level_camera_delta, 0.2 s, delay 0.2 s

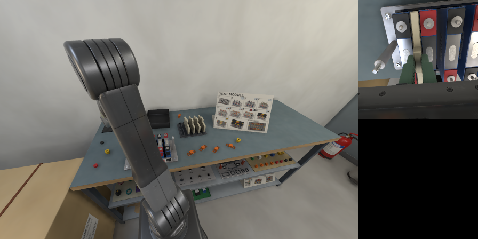R -265 556 477, 0 100 0, 98 0 20, 11. Base. Head -11 38. Camera 684, 0 62 79, 100 0 0

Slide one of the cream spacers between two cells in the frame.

R500506501500500500496 B500500500
